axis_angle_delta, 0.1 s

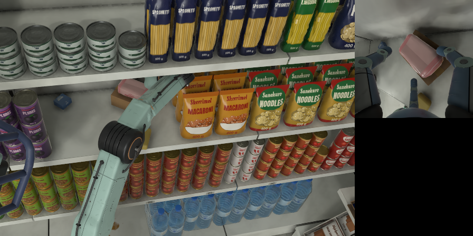R 562 -254 1128, 52 48 -71, -32 -66 -68, 103, tips 0 -59 147, 52 30 147, -52 30 147. Camera -486 -88 2234, 61 -19 -77, -21 -97 8

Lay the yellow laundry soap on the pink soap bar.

position: -2.4 0.1 0.8; rotation: 0.05 -0.76 -0.65 7.0; gripper: 9.4; thumb: 0.0 0.4 0.0; index: -0.4 -0.2 0.0; middle: 0.4 -0.2 0.0
